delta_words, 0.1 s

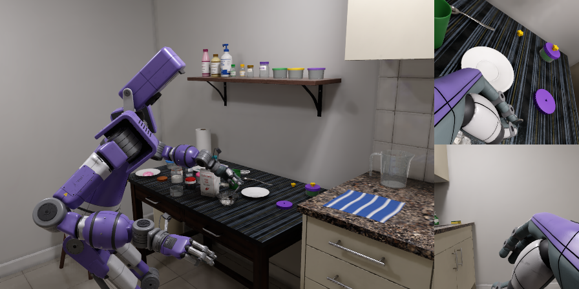R -39 559 908, 82 58 -3, 34 -52 -78, 35, tips 15 22 124, 24 72 125, 6 72 125, -10 40 66. L 99 596 1641, 62 49 -61, -44 -42 -79, 0, tips 16 -40 124, 23 -52 125, 7 -52 125, -10 -43 56. Base. Camera 710, -1 23 97, 100 2 0

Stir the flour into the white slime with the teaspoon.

R right 0 close 1t500500500r500500499 L left 10 away 11 tipaway 0t502480492i497512494m499510495r500500500 B500500500
